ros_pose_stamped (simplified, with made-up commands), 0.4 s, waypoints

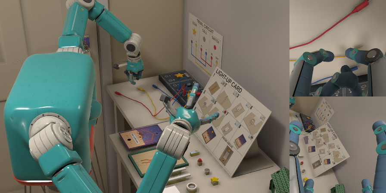R 438 -194 432, 32 94 -11, 94 -33 -12, 126, tips 0 -73 123, 72 0 123, 0 72 123, -72 0 123. L 271 625 102, 3 21 -98, -88 47 7, 0, tips 0 25 123, 17 0 123, 0 17 79, -16 0 123. Base. Camera 290 -1390 1159, 1 87 -50, 100 -2 -2
right_pose: {position: {x: 0.4376, y: -0.1941, z: 0.4322}, orientation: {x: -0.632, y: -0.397, z: -0.517, w: 0.419}}
right_gripper: {position: 0.1261}
right_thumb: {thumb_x: 0.0000, thumb_y: -0.0726, thumb_z: 0.1232}
right_index: {index_x: 0.0724, index_y: 0.0000, index_z: 0.1233}
right_middle: {middle_x: 0.0000, middle_y: 0.0724, middle_z: 0.1233}
right_ring: {ring_x: -0.0724, ring_y: 0.0000, ring_z: 0.1233}
left_pose: {position: {x: 0.2705, y: 0.6246, z: 0.1016}, orientation: {x: -0.509, y: 0.854, z: 0.084, w: 0.069}}
left_gripper: {position: 0.0000}
left_thumb: {thumb_x: 0.0000, thumb_y: 0.0249, thumb_z: 0.1233}
left_index: {index_x: 0.0170, index_y: 0.0000, index_z: 0.1228}
left_middle: {middle_x: 0.0000, middle_y: 0.0172, middle_z: 0.0792}
left_ring: {ring_x: -0.0161, ring_y: 0.0000, ring_z: 0.1228}
base: {forward: 0.0000, left: 0.0000, turn_left: 0.000}

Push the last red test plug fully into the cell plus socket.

right_pose: {position: {x: 0.4377, y: -0.1941, z: 0.4321}, orientation: {x: -0.631, y: -0.397, z: -0.517, w: 0.419}}
left_pose: {position: {x: 0.2046, y: 0.6520, z: 0.0601}, orientation: {x: -0.363, y: 0.905, z: 0.218, w: -0.045}}
left_thumb: {thumb_x: 0.0000, thumb_y: 0.0252, thumb_z: 0.1231}
left_index: {index_x: 0.0178, index_y: 0.0000, index_z: 0.1230}
left_middle: {middle_x: 0.0000, middle_y: 0.0174, middle_z: 0.0799}
left_ring: {ring_x: -0.0162, ring_y: 0.0000, ring_z: 0.1228}
